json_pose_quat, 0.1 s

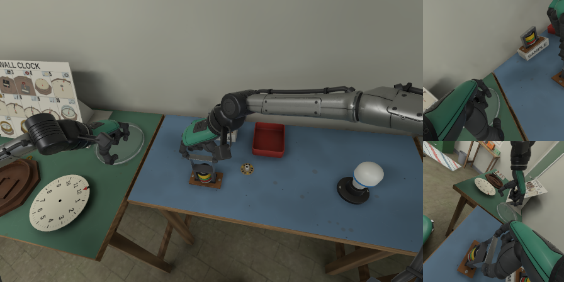R 480 -103 124, 0 1 -100, 29 96 1, 40, tips 15 9 124, 15 83 126, 6 45 63, -11 43 56, -22 42 51. L 538 122 131, -1 0 -100, -96 29 1, 31, tips 16 -15 108, 16 -79 108, 6 -44 75, -10 -40 66, -21 -39 60. Base. Camera 152 -158 617, 61 3 -79, -8 -99 -10
{"right": {"position": [0.480, -0.103, 0.124], "rotation": [0.000, 0.148, 0.989, 0.006], "gripper": 0.040, "thumb": [0.015, 0.009, 0.124], "index": [0.015, 0.083, 0.126], "middle": [0.006, 0.045, 0.063], "ring": [-0.011, 0.043, 0.056], "little": [-0.022, 0.042, 0.051]}, "left": {"position": [0.538, 0.122, 0.131], "rotation": [0.003, 0.596, -0.803, -0.003], "gripper": 0.031, "thumb": [0.016, -0.015, 0.108], "index": [0.016, -0.079, 0.108], "middle": [0.006, -0.044, 0.075], "ring": [-0.010, -0.040, 0.066], "little": [-0.021, -0.039, 0.060]}, "base": [0.000, 0.000, 0.000]}

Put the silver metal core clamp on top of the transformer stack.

{"right": {"position": [0.480, -0.103, 0.108], "gripper": 0.025, "thumb": [0.016, 0.024, 0.123], "index": [0.016, 0.069, 0.125], "ring": [-0.010, 0.042, 0.056], "little": [-0.021, 0.041, 0.051]}, "left": {"thumb": [0.015, -0.015, 0.108], "index": [0.015, -0.079, 0.109]}}
